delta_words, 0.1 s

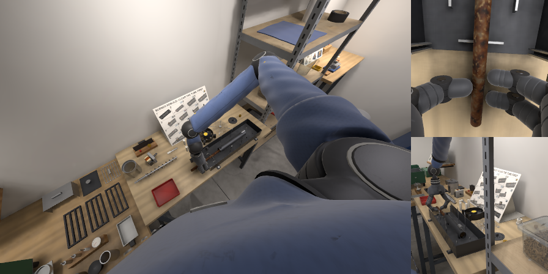R -44 868 372, 4 100 2, 60 -1 -80, 17, tips 0 -20 158, 15 19 160, -15 19 160. Base. Head -24 55. Camera 1726, 0 82 57, 100 0 0

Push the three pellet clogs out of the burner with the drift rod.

R right 0 close 6t500503500i500495500m500495500 B500500500
